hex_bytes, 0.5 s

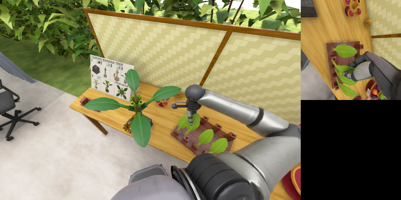R 216 492 237, 14 78 -62, 30 56 77, 4, tips 13 27 105, 18 43 106, 4 46 105, -11 42 103. Base. Camera 744, 0 79 62, 100 0 0

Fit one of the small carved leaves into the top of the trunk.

98476A77370B56D41FFEE800800800800800800800800800800800800800800800
